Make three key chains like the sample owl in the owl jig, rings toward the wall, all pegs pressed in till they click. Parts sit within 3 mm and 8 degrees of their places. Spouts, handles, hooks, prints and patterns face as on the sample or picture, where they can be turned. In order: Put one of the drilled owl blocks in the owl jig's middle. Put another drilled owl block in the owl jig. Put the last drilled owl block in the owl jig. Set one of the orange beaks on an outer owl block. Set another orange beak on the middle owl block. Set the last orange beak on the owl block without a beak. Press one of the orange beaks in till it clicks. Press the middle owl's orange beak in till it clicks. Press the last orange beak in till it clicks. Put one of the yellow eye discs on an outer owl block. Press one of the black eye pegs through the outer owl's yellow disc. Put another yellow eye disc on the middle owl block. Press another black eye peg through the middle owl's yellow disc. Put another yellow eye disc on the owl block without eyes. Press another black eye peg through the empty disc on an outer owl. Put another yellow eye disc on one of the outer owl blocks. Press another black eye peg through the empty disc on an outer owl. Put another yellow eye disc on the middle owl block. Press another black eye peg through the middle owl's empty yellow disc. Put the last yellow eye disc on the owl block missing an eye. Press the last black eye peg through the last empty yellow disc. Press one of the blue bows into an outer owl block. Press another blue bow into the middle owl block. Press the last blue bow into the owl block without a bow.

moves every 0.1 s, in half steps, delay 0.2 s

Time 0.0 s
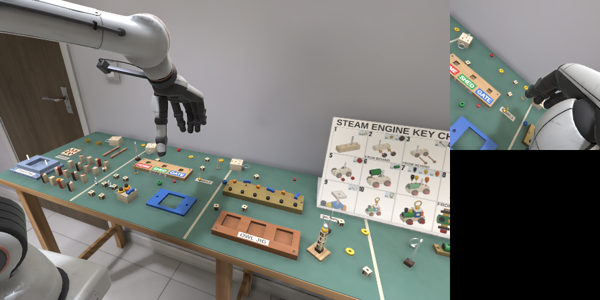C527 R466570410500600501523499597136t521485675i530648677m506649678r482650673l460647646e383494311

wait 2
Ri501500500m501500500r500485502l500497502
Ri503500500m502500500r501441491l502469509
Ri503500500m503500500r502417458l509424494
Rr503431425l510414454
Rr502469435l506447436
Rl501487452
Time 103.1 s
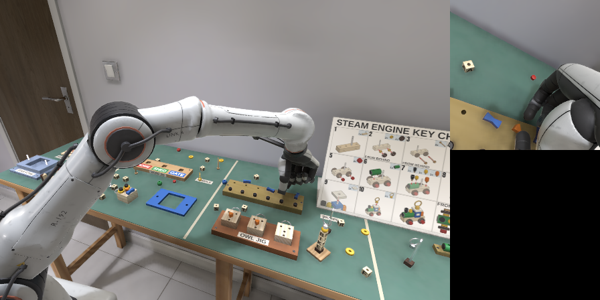C527 R555626421492599489556514582009t524545654i525589657m509561605r486557594l470555584e454543352

R496510498
R498506497
hold
hold
Rt500502500i500497500
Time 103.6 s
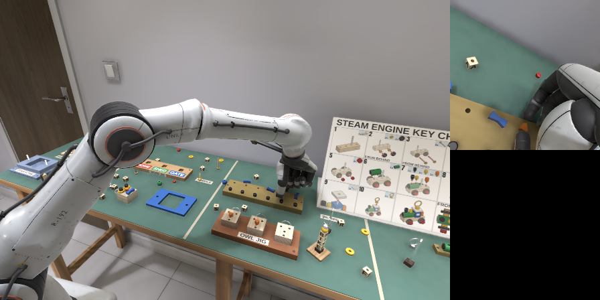C527 R555628421492599489556514582009t524545654i525589657m509561605r486557594l470555584e454544352

R497498500t501505500i501495500
hold
Ri500500499
Rt500502500i500500499
Rt500498500i500498499
Rt500500499i501495499m500500498r500500498l501500499
Rt500503498i501493498m500500495r500500496l501501496
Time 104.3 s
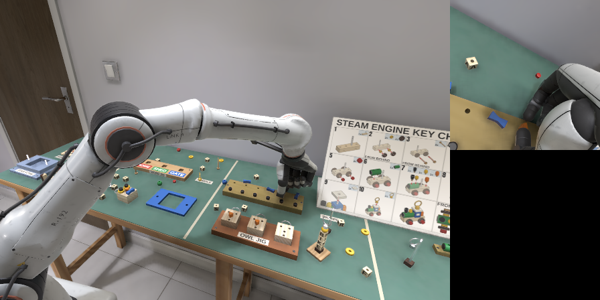C527 R555628421492599489556514582003t525550654i525587656m509562605r486557594l470555584e454544352

Rt500506497i501492497r500500496
Ri501494498m500500495r500500496l501501496
Rt501505499m500500496r500500496l501501497
Ri501495498m500500496r500500496l501501497
Rt501505499m500500496r500501496l500501497
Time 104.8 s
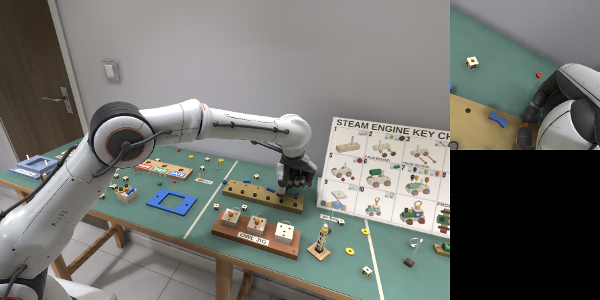C527 R555629421492599489556514582000t524552653i526581655m509562600r486557590l470556580e454544352

Ri501494498m500500496r500501496l500501497
Rt501506498m500500496r500501496l500501497
Rm500501496r500501496l500501497
R499492498
R499486498i501493497m500502498r499502498l500501498
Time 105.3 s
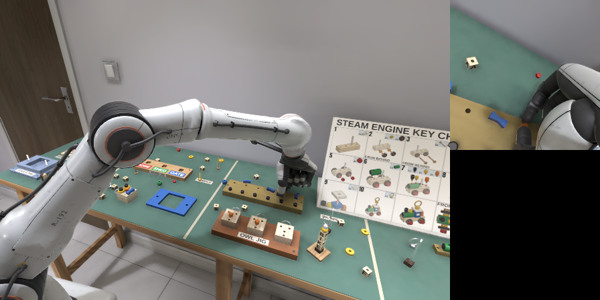C527 R555628421492599489556514582000t525552653i526581656m509562593r486558583l470558575e454544352

R499482498
R496480498
R496474498500496500500m500500499r500502499
R496466498500488500500
R494458482500474500500
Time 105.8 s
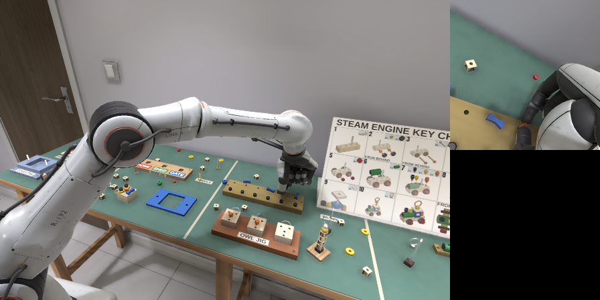C527 R555625421492599489556514582000t525552654i526581656m509564589r486560580l469560572e453543352

R489454461500462500500
R481462432500450500500
R475478407501442502500
R474490395500438503500
R472496392500438503500
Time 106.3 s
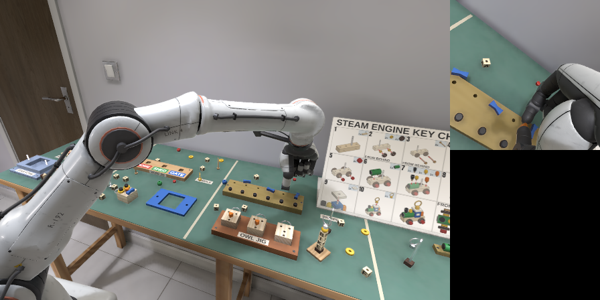C527 R552615411498599487527513595000t525552654i526581656m509564589r486561580l469560572e454541346

R471498395498438504500
R473500394498438504500
R476502409498446504500
R479506424496454505500
R484514447496468505500
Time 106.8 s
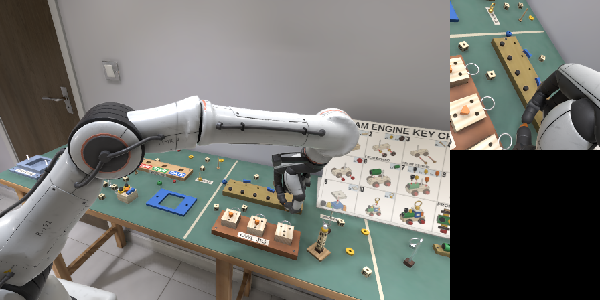C527 R546615383507599488470513595000t525552654i526581656m509564589r486561580l469560572e456541337

R489520468496480505500
R494514485495488504500
R496504495497496502500
hold
hold
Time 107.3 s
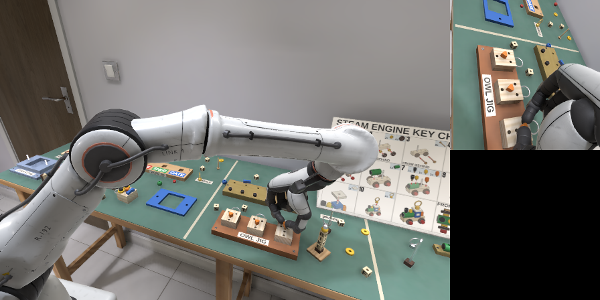C527 R544618373509599489449514585000t525552654i526581656m509564589r486561580l469560572e458542336

hold
R498502501
R498506501497498500500
R497506500
R497504500
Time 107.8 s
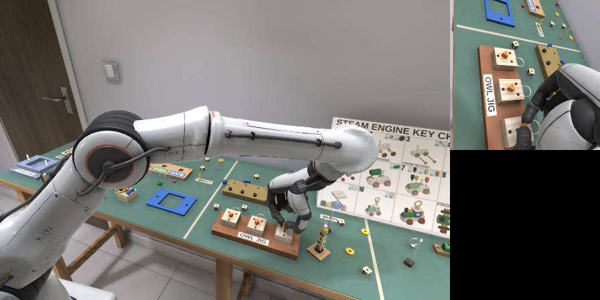C527 R544619373508599488450514585000t525552654i526581656m509564589r486561580l469560572e458543336

R499504498502500499500
R499504498
R499504498
hold
R497500500
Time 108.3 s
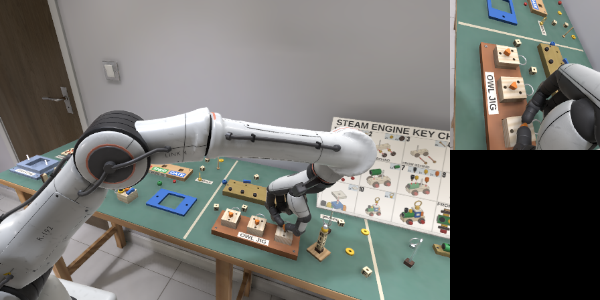C527 R544621373508599488449515585000t525552654i526581656m509564589r486561580l469560572e458543336

hold
hold
hold
R497500500
R497504500
R499506498
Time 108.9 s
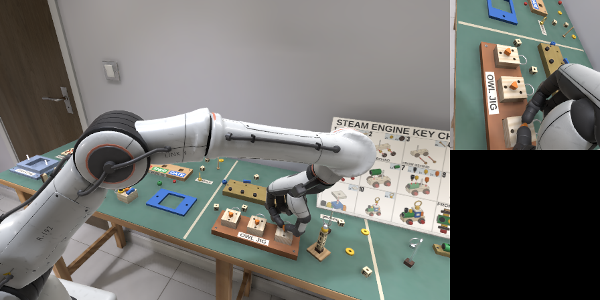C527 R544621373508599488449515585000t525552654i526581656m509564589r486561580l469560572e458543336

R499506498
R499506498
R497506500
R497510500
R496512498
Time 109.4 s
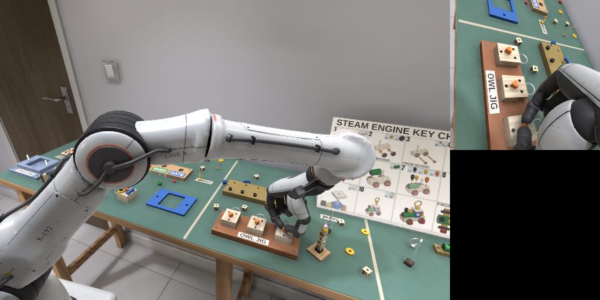C527 R544622373509599488449515585000t525552653i526580656m509564589r486561580l469560572e458543336

hold
hold
R497502500
R497500500
R497500500
